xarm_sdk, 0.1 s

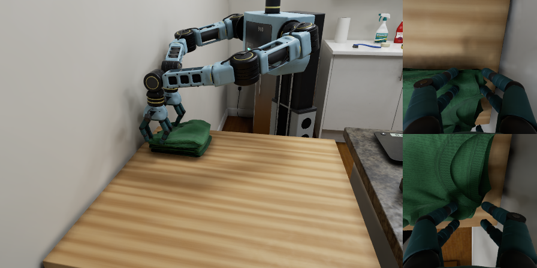R 513 -17 917, 5 -3 -100, 81 -58 6, 39, tips 18 -28 131, 19 28 131, -19 28 131, -19 -28 131. L 613 117 919, 6 -4 -100, 81 -58 8, 39, tips 18 28 131, 19 -28 131, -19 -28 131, -19 28 131. Base. Camera 860 1154 1425, -35 -84 -43, -92 39 -2
right.set_servo_cartesian([512.7, -17.2, 916.7, 176.3, -0.3, 54.3])
right.set_gripper_position(299)
right.move_thumb(18.4, -27.7, 131.3)
right.move_index(18.6, 27.8, 131.0)
right.move_middle(-18.6, 27.8, 131.2)
right.move_ring(-18.6, -27.5, 130.9)
left.set_servo_cartesian([613.1, 116.6, 918.6, 175.7, -0.3, 54.1])
left.set_gripper_position(300)
left.move_thumb(18.5, 27.8, 131.2)
left.move_index(18.6, -27.8, 131.0)
left.move_middle(-18.6, -27.8, 131.0)
left.move_ring(-18.6, 27.6, 131.3)
base.move(0.0, 0.0, 0.0)

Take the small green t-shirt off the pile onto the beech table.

right.set_servo_cartesian([511.8, -16.2, 915.1, 176.3, -0.2, 54.3])
right.set_gripper_position(190)
right.move_thumb(18.4, -19.7, 129.3)
right.move_index(18.6, 16.8, 129.0)
right.move_middle(-18.6, 15.8, 128.2)
right.move_ring(-18.6, -16.5, 128.9)
left.set_servo_cartesian([612.5, 117.4, 917.7, 175.6, -0.3, 54.1])
left.set_gripper_position(259)
left.move_thumb(18.5, 25.8, 131.2)
left.move_index(18.6, -26.8, 131.0)
left.move_middle(-18.6, -26.8, 131.0)
left.move_ring(-18.6, 25.6, 131.3)
base.move(-0.1, 0.1, 0.0)
